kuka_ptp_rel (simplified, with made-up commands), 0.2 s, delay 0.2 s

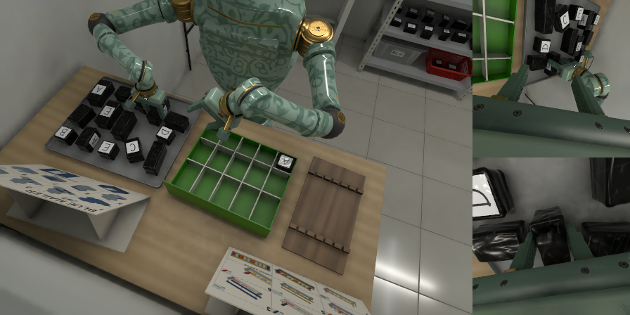R joints 84 58 -77 125 -138 113 24, 429 -238 48, 1 1 -100, 8 -100 -1, 46. L joints 89 28 -52 99 -111 98 38, 516 15 253, 0 -70 -72, 0 -72 70, 68. Torso joints 226. Base. Camera 937 265 880, -47 -15 -87, -37 93 4

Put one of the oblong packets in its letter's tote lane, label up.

R: PTP_REL {A1 0.51, A2 -0.01, A3 0.14, A4 -0.02, A5 0.30, A6 0.46, A7 -0.25}
R: GRIP(42.9)
L: PTP_REL {A1 -0.14, A2 -0.26, A3 -0.14, A4 -0.03, A5 -0.20, A6 -0.23, A7 0.18}
